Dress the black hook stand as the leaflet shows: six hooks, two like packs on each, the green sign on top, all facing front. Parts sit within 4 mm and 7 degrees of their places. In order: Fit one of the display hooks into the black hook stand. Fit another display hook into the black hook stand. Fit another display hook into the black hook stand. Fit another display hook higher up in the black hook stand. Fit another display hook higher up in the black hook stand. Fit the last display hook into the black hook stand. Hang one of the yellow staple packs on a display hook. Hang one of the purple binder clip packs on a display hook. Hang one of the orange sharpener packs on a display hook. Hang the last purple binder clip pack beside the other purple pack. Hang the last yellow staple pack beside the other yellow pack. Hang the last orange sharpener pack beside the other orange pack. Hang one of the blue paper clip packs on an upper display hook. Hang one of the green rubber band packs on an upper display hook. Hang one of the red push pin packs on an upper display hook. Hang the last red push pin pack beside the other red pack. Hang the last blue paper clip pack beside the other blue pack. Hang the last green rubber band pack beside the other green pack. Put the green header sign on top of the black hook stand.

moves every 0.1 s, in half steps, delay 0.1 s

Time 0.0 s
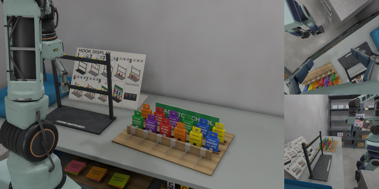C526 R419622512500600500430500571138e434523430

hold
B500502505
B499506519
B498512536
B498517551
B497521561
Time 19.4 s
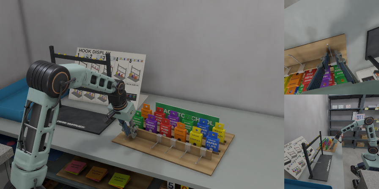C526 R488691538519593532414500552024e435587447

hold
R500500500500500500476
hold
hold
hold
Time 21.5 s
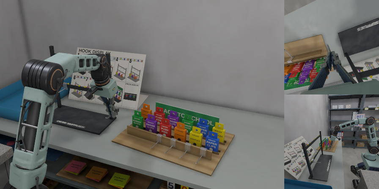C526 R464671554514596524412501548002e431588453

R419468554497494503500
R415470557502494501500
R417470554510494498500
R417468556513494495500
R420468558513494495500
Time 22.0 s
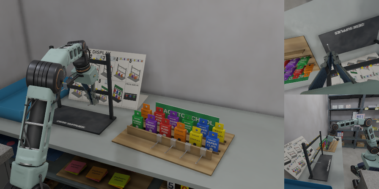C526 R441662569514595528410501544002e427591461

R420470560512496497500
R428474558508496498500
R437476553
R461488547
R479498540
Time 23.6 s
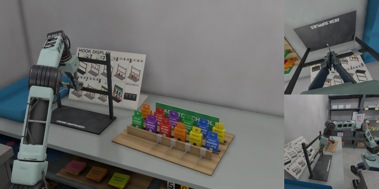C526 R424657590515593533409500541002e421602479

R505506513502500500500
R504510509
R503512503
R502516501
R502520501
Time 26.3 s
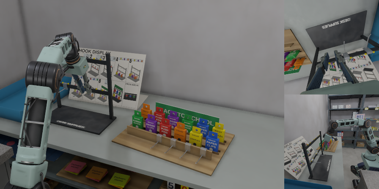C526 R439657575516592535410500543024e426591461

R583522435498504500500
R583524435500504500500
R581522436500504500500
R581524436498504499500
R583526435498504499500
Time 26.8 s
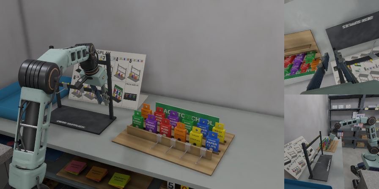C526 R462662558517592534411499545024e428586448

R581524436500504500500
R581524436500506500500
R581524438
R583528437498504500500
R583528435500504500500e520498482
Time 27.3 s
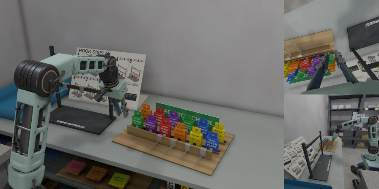C526 R484669540518593533413499549024e430584441

R581526438500504498500
R581528436
R578530441500502500500
R575532446500502500500
R562532459
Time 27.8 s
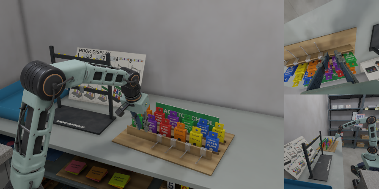C526 R506677524519593533414499551024e437585438

R544530476
R526524489
R512516497
R504510501
hold
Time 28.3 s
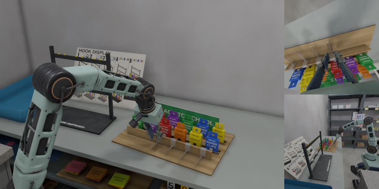C526 R514684519519593533414499551024e441587439

hold
hold
hold
hold
R500510502
R503522503
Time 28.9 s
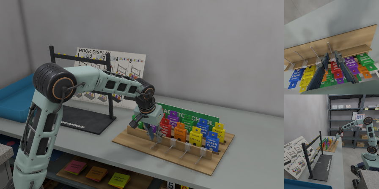C526 R515685519519593533414500551024e442587440

R506528507498502500500
R506526507
R504520507
R503512503
R502506501
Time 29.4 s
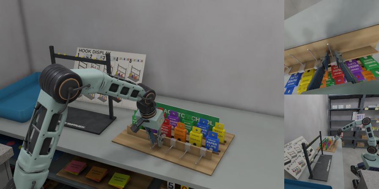C526 R516691521519593532414500552024e445589442

hold
R500500500
R500500500500500500476
hold
hold
hold
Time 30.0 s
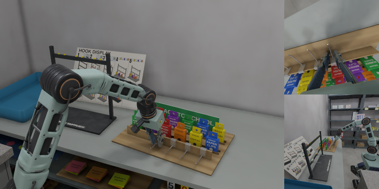C526 R516691521519593532414500552011e445589442

hold
hold
hold
hold
R500490500
R498478500
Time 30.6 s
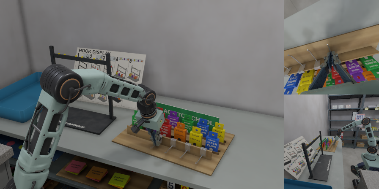C526 R516690521519593532414500552002e445589442

R498466500
R495460503
R479456514
R459458527
R441462542496498501500
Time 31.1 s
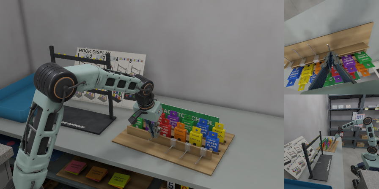C526 R511680524519593532415500552002e440587441

R425462552493496504500
R416466559489496505500
R414470559487494505500
R415470561489494507500
R415470561493494506500
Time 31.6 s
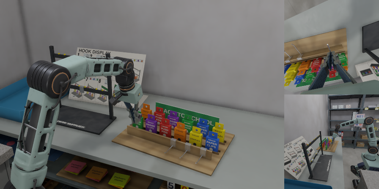C526 R489670539514596523412501548002e436587447

R416470559497494503500
R415472561502494501500
R415470561508494498500
R415470561512496497500
R415470563513496495500
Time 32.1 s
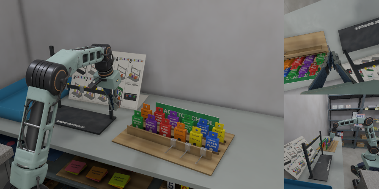C526 R466662556514595527410501544002e431588453

R416472565513496495500
R420472566510496498500
R430476563506496499500
R454488553
R474496544
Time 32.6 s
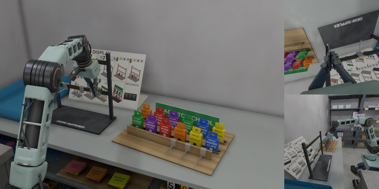C526 R447656573516593533409501542002e427591461

R491500529e511516526
R500502516
R504502507
hold
hold
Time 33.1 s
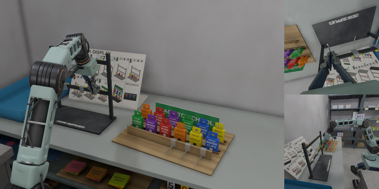C526 R446656577515593534409500541002e429593465

hold
R504502507
R506506515
R507508519
R506508517
R507506513
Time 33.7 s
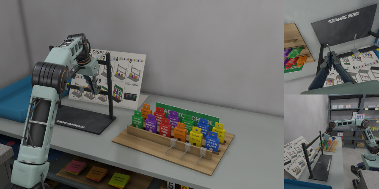C526 R447658580515593533409500541002e430596469

R504510509
R504512507
R504518507
R505520505
R505524505
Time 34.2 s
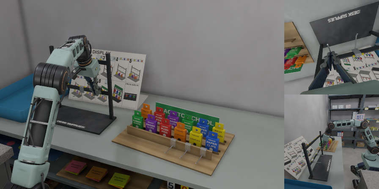C526 R447660581515593533409500541002e430596470

R503520505
R503512505
R505508505
hold
hold
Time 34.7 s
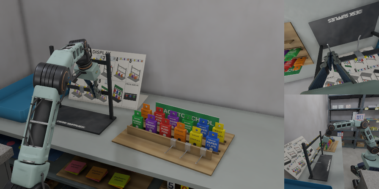C526 R447664581515593534409500541002e430596470

R503504505500502502518
hold
R502502501500500500500
hold
R500494498
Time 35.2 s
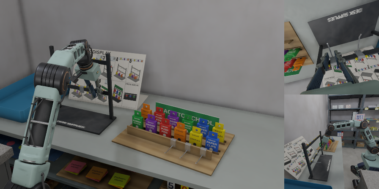C526 R448664582515593534409500542024e430596470

R499486494
R498474486
R504464476
R522466463
R546476447
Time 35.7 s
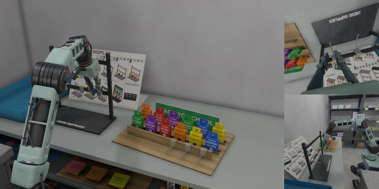C526 R449657577515593534409500542024e430593465

R566492436
R575502431502502500500
R579510430503502497500
R581512430505502497500
R581516430505502497500
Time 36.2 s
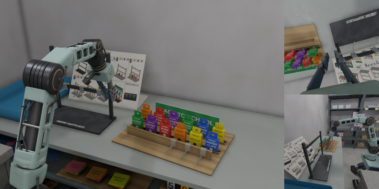C526 R469657558517591537410500543024e430586449

R581518430505504497500
R581518430507504494500
R579518430507504494500
R579518430509504496500
R579520430509504496500
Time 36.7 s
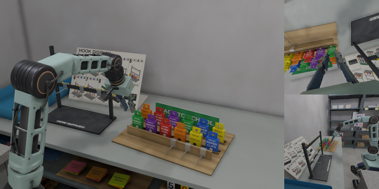C526 R491662539521588543411500545024e428583437

R581520430509504494500
R579520430509504494500
R577520429509504494500
R577520429509504494500
R579522428511502493500
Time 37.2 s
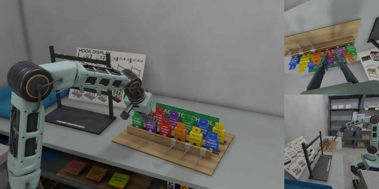C526 R513668520528582550412500548024e428582432

R581522428511502493500
R578522426511504493500
R576522427511504493500
R576526427511502493500
R576530427509502494500e552512478
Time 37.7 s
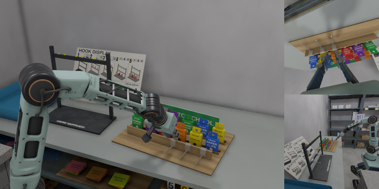C526 R534674500533575557414499550024e437584429

R575532431507502494500
R570534437505502495500
R558536454503502497500
R544534472
R529526491
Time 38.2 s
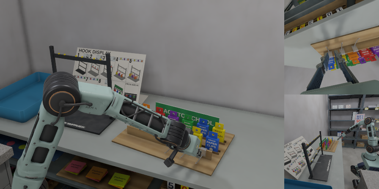C526 R551684486536571560414500551024e452589424

R515516500
R505508505501500498500
hold
hold
R500500500
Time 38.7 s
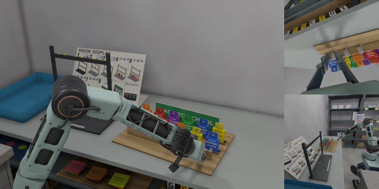C526 R553686486536570561414500551024e454590424

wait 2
R501508506
R505518511
R508524515
R508522516
R508514515
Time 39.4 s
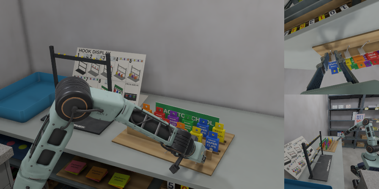C526 R554690488536571561414500551024e458592424

R504510509
hold
hold
hold
R502500500500500502476
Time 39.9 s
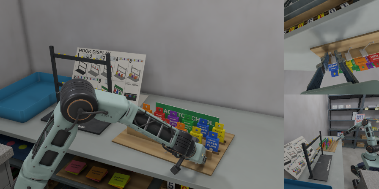C526 R555692490536570561414500551024e459593424

hold
R500500500500500500500
hold
hold
hold
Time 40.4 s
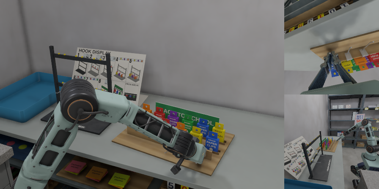C526 R555692490536571561414500551002e459593425

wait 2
R500490500
R500478500
R498466500
R495460503
R485454512498500500500
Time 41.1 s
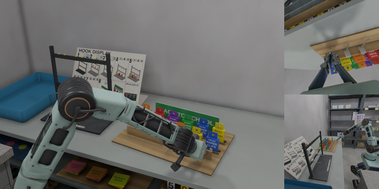C526 R555687490536571561414500551002e456591425

R472450526494500501500
R451450543491500504500
R434452556489500507500
R425458563485498508500
R421460564484498508500
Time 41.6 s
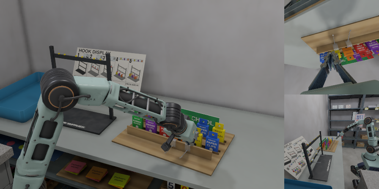C526 R543674500534576556414500551002e442586431

R422464565482498509500
R420466566480498511500
R421468564480498511500
R419466562480498511500
R419468562480498511500
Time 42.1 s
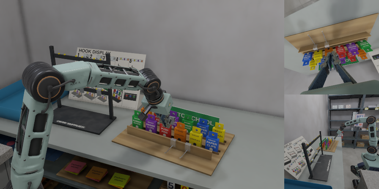C526 R521664518526587541413503549002e434584437

R419470562482498511500
R416468561484496510500
R414468559485496508500
R414468559489498507500
R414468559491498506500
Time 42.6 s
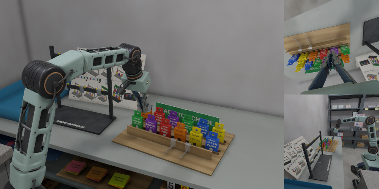C526 R498655534518595527412503547002e433586445

R413466555495496505500
R413468555
R411466554502498501500
R410466552504498501500
R410466552508496498500
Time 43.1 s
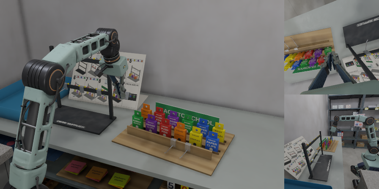C526 R474645550515596525411502545002e429587451

R412468550512496497500
R410466550515498496500
R409464548517498494500
R409466546519498493500
R409466546521498493500
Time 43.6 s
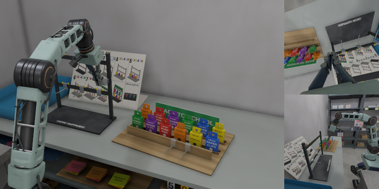C526 R450636563519591537410501544002e422586451

R408466544521498493500
R406466545521496493500
R408466544521496493500
R408464544519498493500
R408466544516500492500
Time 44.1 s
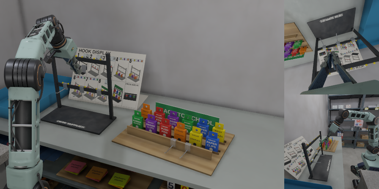C526 R424627575524581553409499542002e415586452

R407468547515498494500
R413470547513498495500
R423472547513500495500
R443482542510500498500
R463490534506498499500
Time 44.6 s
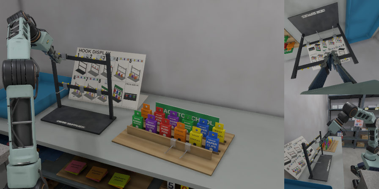C526 R401619588528573563409500541002e407591464

R486496524504498499500
R496500516
R502500508
R501500504
hold
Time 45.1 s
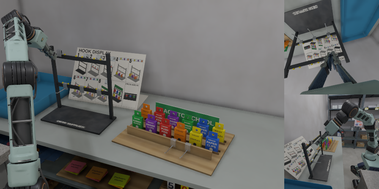C526 R398618593528571564409499541002e406593467

hold
R502502508501500498500
R504504515500502494500
R505508519500502494500
R504508517
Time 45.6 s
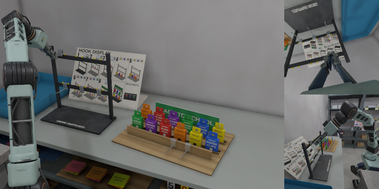C526 R398619595531570564409502541002e405595470

R505506513501500498500
R505508511
R503512505
R503518505
R505522505
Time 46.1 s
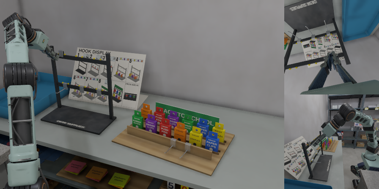C526 R399622597531569565409503541002e405596471

R505524503
R505520503
R503514503
hold
hold
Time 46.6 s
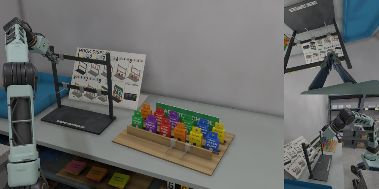C526 R399625597532569565409503541002e405595470

hold
R503504503500500500518
hold
hold
hold
hold
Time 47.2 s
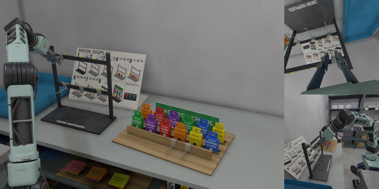C526 R399626597532569565409503541024e405595470

R500500500
R499496496
R496488491
R490476478
R486462460498500500500
R492456446
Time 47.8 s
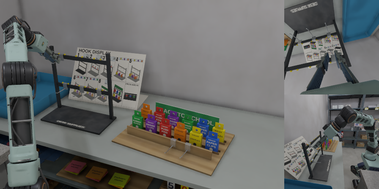C526 R397621592531570564409503541024e405593467

R506460443497500503500
R530476441493500504500
R553496441487502505500
R570514445483502506500
R582526448484502508500
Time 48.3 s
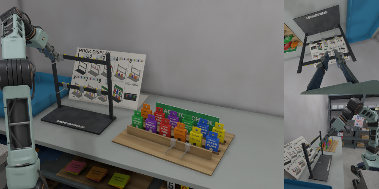C526 R407616577529576558409503542024e410586454

R587534451482502509500
R589540452480502509500
R588542457480502509500
R588544457480504509500
R586544455480504509500
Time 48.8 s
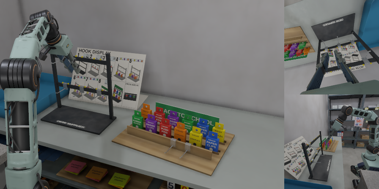C526 R432627564523587544410502543024e417584447

R586544455479504507500
R586544455481504507500
R586546455483504506500
R585546453487504505500
R583546452491504504500
